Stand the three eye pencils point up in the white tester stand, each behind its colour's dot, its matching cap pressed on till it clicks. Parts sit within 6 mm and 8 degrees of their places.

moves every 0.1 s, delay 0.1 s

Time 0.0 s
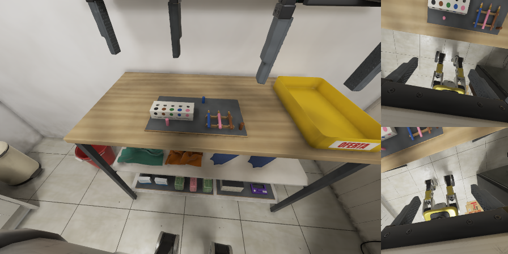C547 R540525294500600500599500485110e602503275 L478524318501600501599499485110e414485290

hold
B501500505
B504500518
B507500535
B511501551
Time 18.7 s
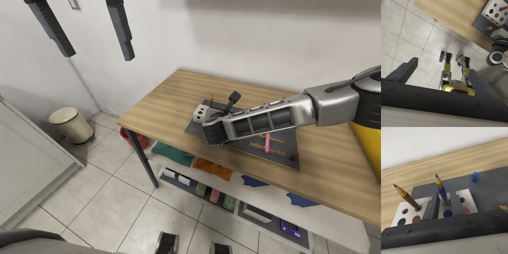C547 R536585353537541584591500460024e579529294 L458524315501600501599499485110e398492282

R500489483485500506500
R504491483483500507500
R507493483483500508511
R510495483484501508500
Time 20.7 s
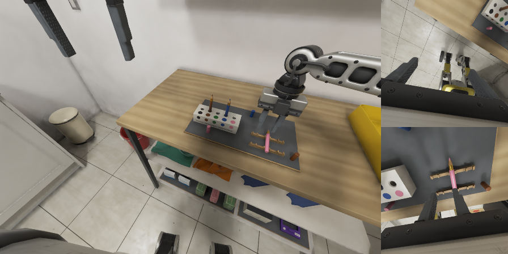C547 R566587328492598483591500460035e608529276 L458524315501600501599499485110e397492282

R511510494485500507500
R507507496491500504500
hold
R500500500
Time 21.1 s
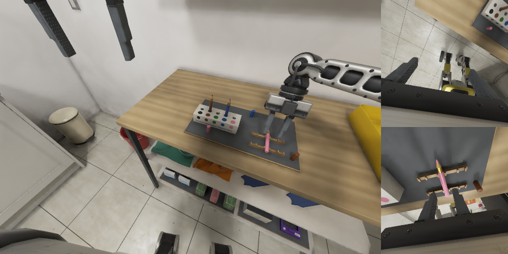C547 R570591325484593466591500459035e606532278 L458524315501600501599499485110e397492282

hold
R500503501
R500513500
R500523500
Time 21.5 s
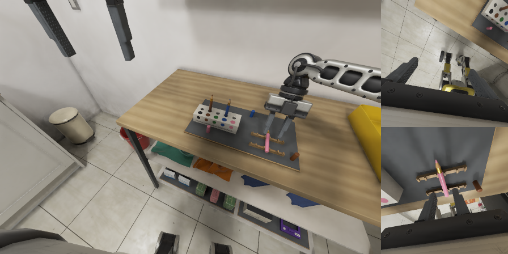C547 R570592326485593466591500459035e606533278 L458524315501600501599499485110e398492282

R500525500
R500520501
R500511500
hold
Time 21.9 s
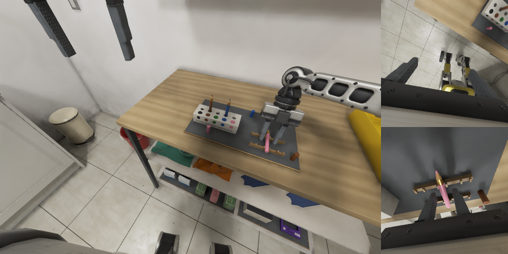C547 R570601326485593466591500460035e605537279 L458524315501600501599499485110e398492282

hold
R500500500500500500466
hold
hold
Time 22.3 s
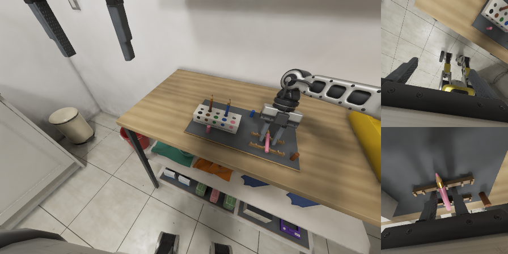C547 R570601326485593466591500460011e605537279 L458524315501600501599499485110e398492282

R500500500
R500498500
R499489501502500499500e502490499
R498479502505500498500
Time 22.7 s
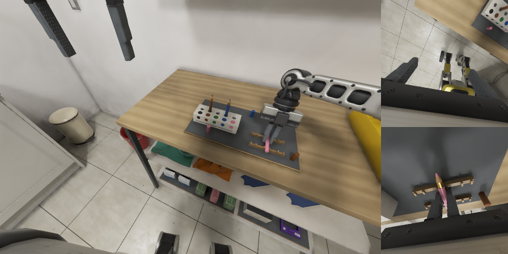C547 R570600326485593467591500460011e605535279 L458524315501600501599499485110e397492282

R498478504510500495500
R497482506514500493500
R496484508516500493500
R495485509517500493500
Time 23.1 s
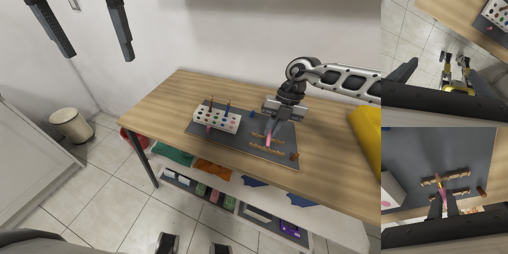C547 R568591328494599485591500460011e609529275 L458524315501600501599499485110e397492282

R494486509517500493500
R493488510517500492500
R491489511517500492500
R490490511516500492500
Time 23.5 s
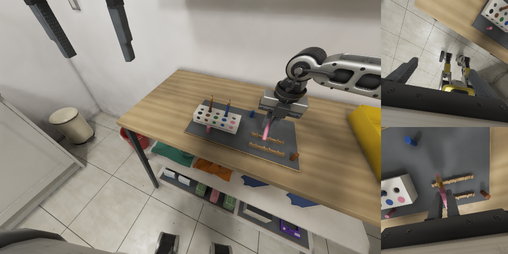C547 R565586333505599511591500459011e611525273 L458524315501600501599499485110e397492282

R489491511516500492500
R488491512517500493500
R488492513517500493500
R488494512517500492500e491494508
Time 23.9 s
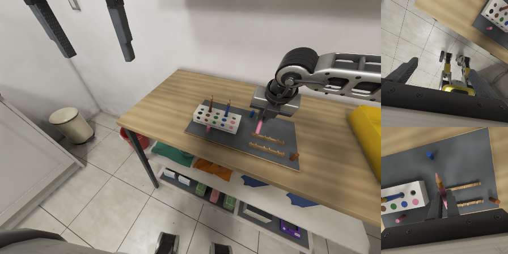C547 R560582338516592535591500459011e609523275 L458524315501600501599499485110e397492282

R487495512517500492500
R487494512517500492500
R487494512517500492500
R487495512517500493500
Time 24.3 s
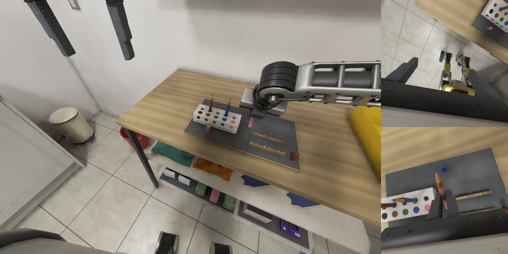C547 R555579343526578557591499459011e603522280 L458524315501600501599499485110e398492282

R486495512516500493500
R486495511516500492500
R486495511517500492500
R487496511517500492500
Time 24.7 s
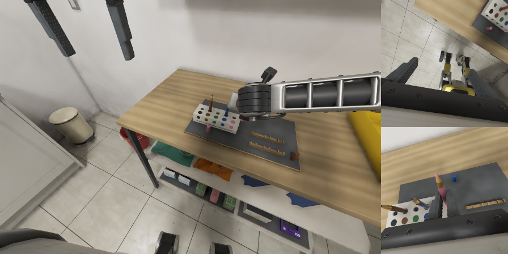C547 R549577348534558574591500459011e595523286 L458524315501600501599499485110e398492282

R488498510517500492500
R488500509516500493500e477503513
R493500505510500496500e484499508
hold
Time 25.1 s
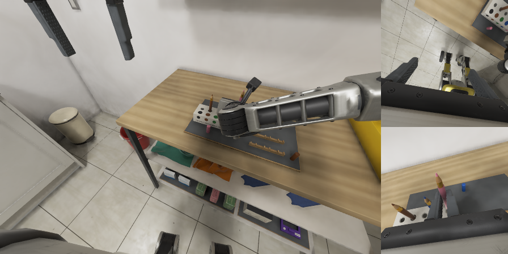C547 R544576351538537584591500459011e587525291 L458523315501600500599499485110e398492282

R500500500
hold
hold
R500504499
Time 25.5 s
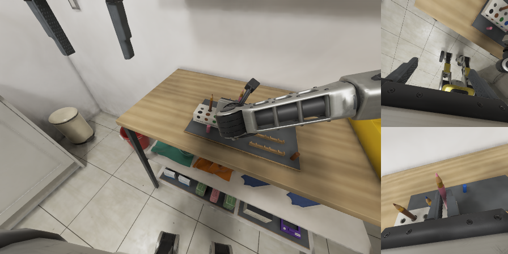C547 R544576351538537584591500459011e586524291 L458523315501600501599499485110e398492282

R500508498
R500510498
R500512499
R500516500
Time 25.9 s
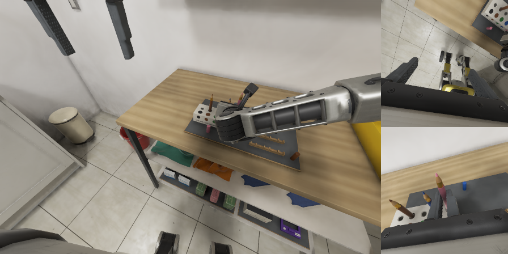C547 R544580351539537584591500458011e586527292 L458523315501600501599499485110e398492282

R500518500
R500515500
R499510500
R499505500
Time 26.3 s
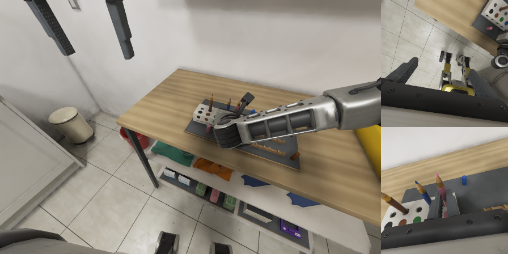C547 R544586351539537584591500458011e584530292 L458523315501600501599499485110e398492282

hold
hold
R500500500500500500514
R500500500500500500513
hold
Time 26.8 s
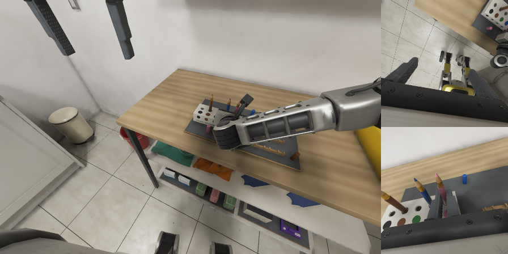C547 R544587351538537584591500459025e584531292 L458523315501600501599499485110e398492282

hold
R500500498
R496497491497500501500
R491494484494500503500e499488500
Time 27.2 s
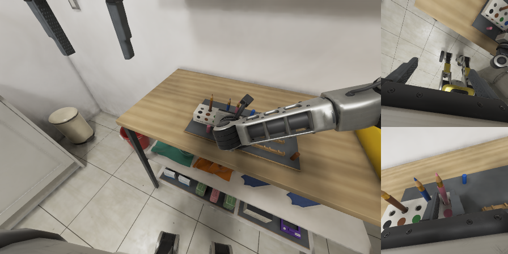C547 R543586349538539584591500459024e584530292 L458523315501600501599499485110e398492282

R488494483490500505500e496480501
R488497485486500506500
R487498487484500507500
R486500487483500507500
